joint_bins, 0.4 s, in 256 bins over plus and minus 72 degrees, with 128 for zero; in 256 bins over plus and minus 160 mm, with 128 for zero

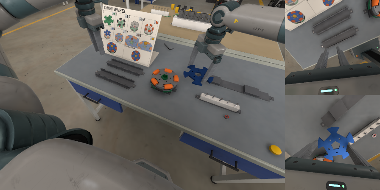R joints 101 12 -101 77 -78 85 -69, 674 -10 108, 0 -1 -100, -74 -68 0, 121. L joints 113 73 -99 108 100 -100 18, 510 476 183, 0 0 -100, -30 -95 0, 35. Torso joints 608. Base. Camera 122 36 525, 54 27 -80, 45 -89 0

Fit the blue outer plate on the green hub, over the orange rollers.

128 115 129 124 129 128 145 221 128 128 128 128 128 128 128 69 128 128 128 128
